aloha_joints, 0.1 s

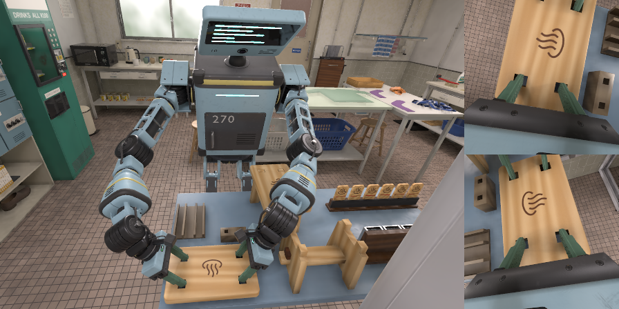R joints 78 25 -58 45 -83 76 -84, 616 -195 44, -1 61 -79, 100 1 0, 69. L joints 85 0 -69 37 -97 69 -61, 613 -21 45, 0 -44 -90, -100 0 0, 70. Torso joints 470. Base. Camera 1018 -111 676, -85 10 -51, 9 100 4
[1.478, -0.007, -1.212, 0.638, -1.699, 1.198, -1.064, 0.64, 1.360, 0.439, -1.020, 0.779, -1.449, 1.321, -1.463, 0.63, 0.470, 0.000, 0.000, 0.000]

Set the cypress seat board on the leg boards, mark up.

[1.478, -0.008, -1.212, 0.636, -1.699, 1.198, -1.065, 0.28, 1.364, 0.433, -1.021, 0.764, -1.448, 1.328, -1.478, 0.26, 0.470, 0.000, 0.000, 0.000]
